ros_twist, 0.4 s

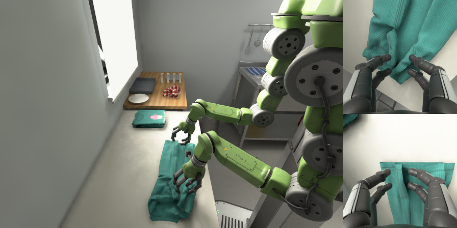R 467 -124 52, 39 6 -92, -91 -11 -40, 37, tips 18 -26 147, 18 27 147, -18 26 147, -18 -27 147. L 350 177 60, 29 21 -94, -78 -51 -35, 37, tips 19 27 147, 18 -27 147, -18 -27 147, -18 27 147. Base. Camera 258 610 711, 28 -80 -53, -94 -34 1

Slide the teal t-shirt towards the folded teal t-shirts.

right_twist: {linear: {x: 0.001, y: 0.000, z: 0.064}, angular: {x: 0.09, y: 0.18, z: -0.30}}
right_gripper: {position: 0.039}
right_thumb: {thumb_x: 0.000, thumb_y: -0.002, thumb_z: 0.000}
right_index: {index_x: 0.000, index_y: 0.002, index_z: 0.000}
right_middle: {middle_x: 0.000, middle_y: 0.002, middle_z: 0.000}
right_ring: {ring_x: 0.000, ring_y: 0.000, ring_z: 0.000}
left_twist: {linear: {x: -0.003, y: 0.016, z: 0.065}, angular: {x: 0.01, y: 0.18, z: -0.44}}
left_gripper: {position: 0.039}
left_thumb: {thumb_x: 0.000, thumb_y: 0.000, thumb_z: 0.000}
left_index: {index_x: 0.000, index_y: 0.000, index_z: 0.000}
left_middle: {middle_x: 0.000, middle_y: 0.000, middle_z: 0.000}
left_ring: {ring_x: 0.000, ring_y: 0.003, ring_z: 0.000}
cmd_vel: {linear: {x: 0.000, y: 0.000}, angular: {z: 0.000}}
